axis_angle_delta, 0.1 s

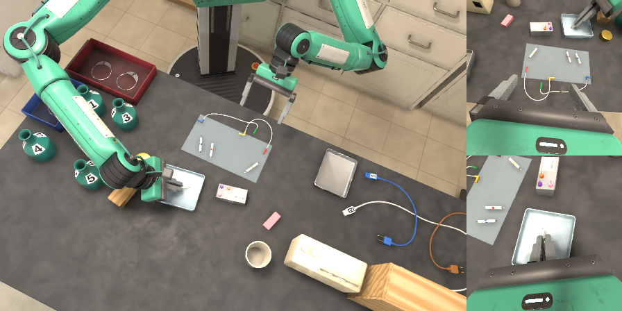R 673 -256 22, 6 57 -82, 100 -10 0, 6. L 513 15 110, 50 -40 -77, -62 -78 0, 110. Camera 959 -210 962, -35 13 -93, 18 98 7

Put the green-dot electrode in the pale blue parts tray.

right position: 0.0 0.0 -0.3; gripper: 0.0
left position: 0.0 0.0 0.0; rotation: -0.58 -0.57 -0.58 0.1
